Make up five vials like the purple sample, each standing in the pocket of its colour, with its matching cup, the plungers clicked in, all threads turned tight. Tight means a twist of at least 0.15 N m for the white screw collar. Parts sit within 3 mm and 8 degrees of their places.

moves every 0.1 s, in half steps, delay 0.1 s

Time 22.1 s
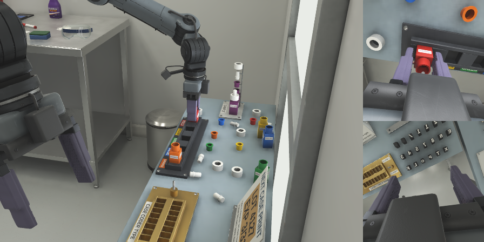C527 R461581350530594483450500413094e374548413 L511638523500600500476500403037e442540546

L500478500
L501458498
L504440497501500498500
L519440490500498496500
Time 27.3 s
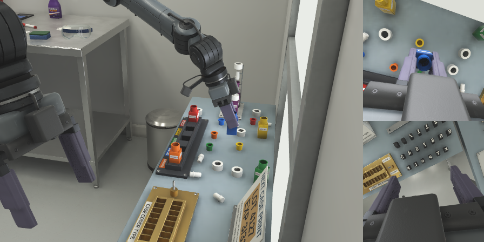C527 R461581350530594483450500413094e374548413 L533624486539592494485500401027e451540547

L405500480500510500500e478478538
L405504480500508500500e481480533
L405508480500508500500e483482523
L414514482500506500500e486490513
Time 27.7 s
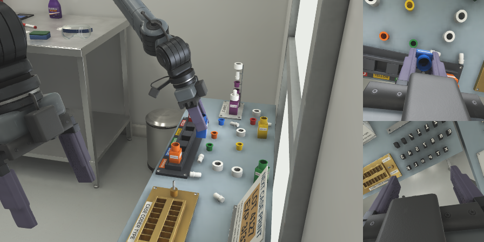C527 R461581350530594483450500413094e374549413 L514624482539592492479500402027e447536553

L430520484500504500500
L460522490
L486522497
L500514500
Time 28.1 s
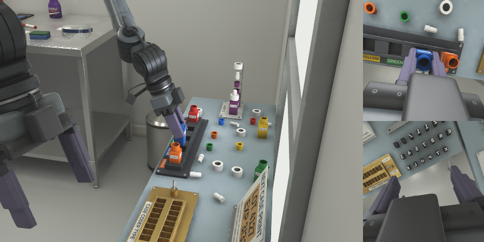C527 R461581350530594483450500413094e374549413 L502629479538592491477500403027e445535555

hold
hold
L502504501
L502508501
L502516501500502500500
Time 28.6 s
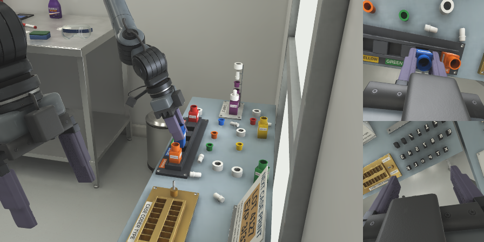C527 R461581350530594483450500413094e374549413 L502630479538592491477500403027e445536554

L504522502
L502522501
L500520500
L498514499
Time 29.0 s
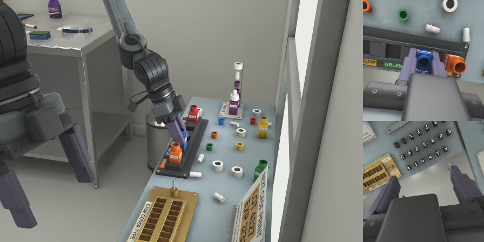C527 R461581350530594483450500413094e374549413 L502635479538592491476500403027e445537551

L500508500
L500504500
hold
hold
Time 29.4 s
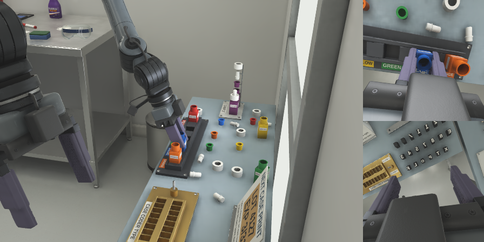C527 R461581350530594483450500413094e374549413 L502637479538592491476500403027e445538551

L500500500500500500511
hold
hold
hold
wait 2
